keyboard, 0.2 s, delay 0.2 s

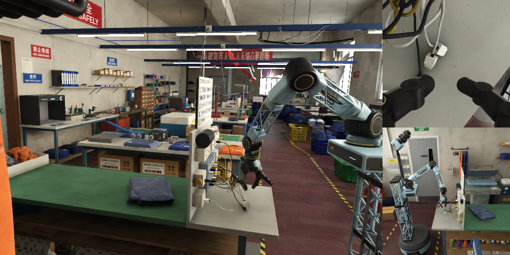R 357 573 1515, 6 98 19, 94 -12 32, 29, tips 0 -28 176, 30 122 160, 0 25 178, -30 122 159. Base. Camera 702, 0 15 99, 100 -3 0

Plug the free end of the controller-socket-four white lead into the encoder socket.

> a10 f18 s1 i1 e9 l1
